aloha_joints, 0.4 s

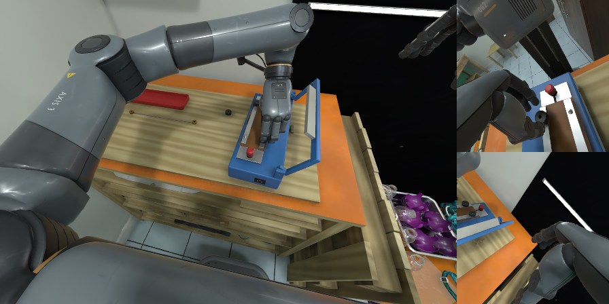R joints 47 92 -10 118 96 -84 28, 522 -303 320, 0 0 -100, 97 26 0, 96, tips 17 -13 122, 29 106 123, 6 107 125, -18 107 121. L joints 90 35 -68 84 131 -101 -95, 473 -21 132, 0 -1 -100, 98 20 0, 29, tips 16 -24 123, 26 -70 125, 6 -69 125, -13 -41 67. Torso joints 595. Base. Camera 123 14 481, 59 12 -80, 19 -98 0
[1.570, 0.608, -1.188, 1.469, 2.294, -1.759, -1.662, 0.31, 0.016, -0.024, 0.123, 0.026, -0.070, 0.125, 0.006, -0.069, 0.125, -0.013, -0.041, 0.067, 0.816, 1.610, -0.172, 2.051, 1.669, -1.471, 0.485, 1.00, 0.017, -0.013, 0.122, 0.029, 0.106, 0.123, 0.006, 0.107, 0.125, -0.018, 0.107, 0.121, 0.595, 0.000, 0.000, 0.000]

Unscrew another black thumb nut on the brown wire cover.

[1.538, 0.599, -1.202, 1.477, 2.262, -1.736, -1.674, 0.31, 0.017, -0.024, 0.124, 0.025, -0.070, 0.125, 0.006, -0.070, 0.124, -0.013, -0.041, 0.067, 0.816, 1.610, -0.172, 2.051, 1.669, -1.471, 0.485, 1.00, 0.017, -0.013, 0.122, 0.029, 0.106, 0.124, 0.006, 0.107, 0.125, -0.018, 0.107, 0.121, 0.595, 0.000, 0.000, 0.000]
